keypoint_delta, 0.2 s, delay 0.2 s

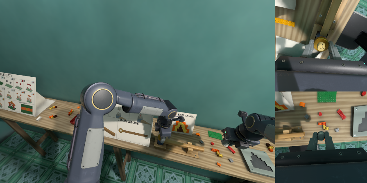R 439 539 298, 6 97 25, 97 0 -25, 19. L 136 600 367, 0 100 0, 3 0 -100, 39. Base. Camera 681, 0 60 80, 100 0 0

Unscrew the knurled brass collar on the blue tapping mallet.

R500500500518500495482500505 L500500500515499546485499452 B500500500
